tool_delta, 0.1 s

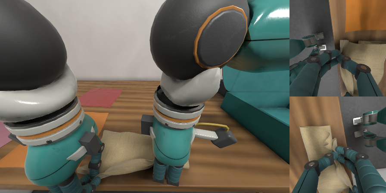R 40 230 117, 0 100 7, -17 7 -98, 0, tips 0 -6 146, 12 3 146, -12 5 147. L -107 234 98, 0 100 6, 16 -6 98, 0, tips 0 5 146, 12 -4 147, -12 -5 147. Base. Head 0 28. Camera 1066, 0 47 88, 100 0 0

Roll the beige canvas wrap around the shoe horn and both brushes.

R501501501t500525485i500483491m500480489 L500499500501500500500t500475485i500520489m500519490 B500500500
